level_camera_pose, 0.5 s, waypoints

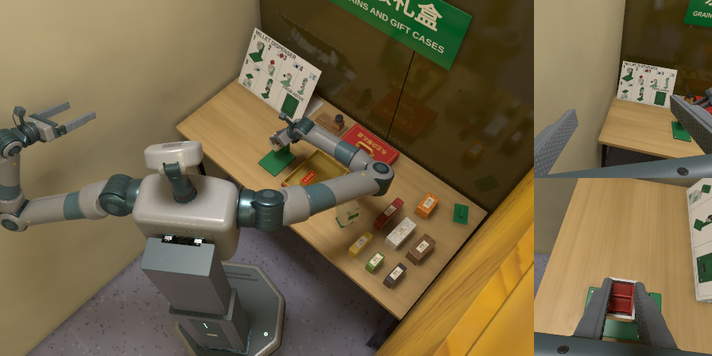R -34 1656 1153, -44 79 43, 70 0 72, 30. L -689 1225 979, 55 37 75, 83 -24 -50, 128. Base. Camera 1848, -4 87 50, 100 4 0
R491914538456579543570500572030 L328806495555537575583476450128 B500500500

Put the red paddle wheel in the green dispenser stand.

R491914538456579543570500572046
